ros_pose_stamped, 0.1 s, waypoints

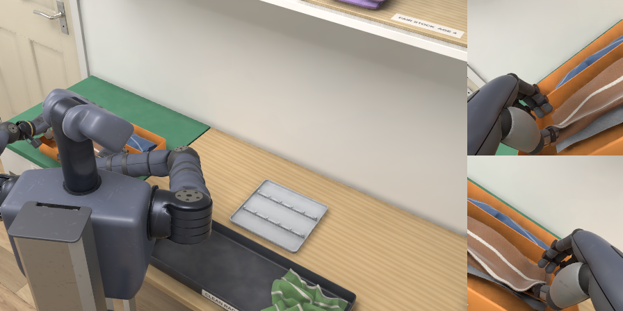R 568 111 55, 51 -6 -86, 80 -32 50, 22, tips 15 29 124, 21 66 125, 4 65 125, -13 64 122, -28 65 110. L 689 335 56, 46 -25 -85, -74 41 -53, 22, tips 15 -28 124, 21 -65 125, 4 -65 125, -13 -64 122, -29 -65 110. Camera -746 -367 1183, 78 5 -62, 10 -99 5
right_pose: {position: {x: 0.5680, y: 0.1108, z: 0.0553}, orientation: {x: 0.788, y: 0.554, z: 0.200, w: 0.177}}
right_gripper: {position: 0.0216}
right_thumb: {thumb_x: 0.0149, thumb_y: 0.0286, thumb_z: 0.1242}
right_index: {index_x: 0.0207, index_y: 0.0657, index_z: 0.1253}
right_middle: {middle_x: 0.0045, middle_y: 0.0648, middle_z: 0.1253}
right_ring: {ring_x: -0.0128, ring_y: 0.0644, ring_z: 0.1219}
right_little: {little_x: -0.0280, little_y: 0.0648, little_z: 0.1095}
left_pose: {position: {x: 0.6887, y: 0.3352, z: 0.0563}, orientation: {x: -0.487, y: 0.829, z: -0.236, w: 0.140}}
left_gripper: {position: 0.0217}
left_thumb: {thumb_x: 0.0151, thumb_y: -0.0283, thumb_z: 0.1245}
left_index: {index_x: 0.0212, index_y: -0.0653, index_z: 0.1251}
left_middle: {middle_x: 0.0041, middle_y: -0.0646, middle_z: 0.1250}
left_ring: {ring_x: -0.0126, ring_y: -0.0635, ring_z: 0.1218}
left_little: {little_x: -0.0286, little_y: -0.0649, little_z: 0.1097}

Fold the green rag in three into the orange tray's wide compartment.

right_pose: {position: {x: 0.5671, y: 0.1113, z: 0.0548}, orientation: {x: 0.788, y: 0.555, z: 0.200, w: 0.177}}
right_gripper: {position: 0.0232}
right_thumb: {thumb_x: 0.0152, thumb_y: 0.0272, thumb_z: 0.1239}
right_index: {index_x: 0.0207, index_y: 0.0647, index_z: 0.1253}
right_middle: {middle_x: 0.0044, middle_y: 0.0654, middle_z: 0.1256}
right_ring: {ring_x: -0.0128, ring_y: 0.0648, ring_z: 0.1219}
right_little: {little_x: -0.0270, little_y: 0.0677, little_z: 0.1093}
left_pose: {position: {x: 0.6884, y: 0.3357, z: 0.0563}, orientation: {x: -0.488, y: 0.831, z: -0.231, w: 0.136}}
left_gripper: {position: 0.0215}
left_thumb: {thumb_x: 0.0152, thumb_y: -0.0293, thumb_z: 0.1245}
left_index: {index_x: 0.0212, index_y: -0.0643, index_z: 0.1251}
left_middle: {middle_x: 0.0043, middle_y: -0.0653, middle_z: 0.1254}
left_ring: {ring_x: -0.0126, ring_y: -0.0639, ring_z: 0.1218}
left_little: {little_x: -0.0277, little_y: -0.0674, little_z: 0.1097}
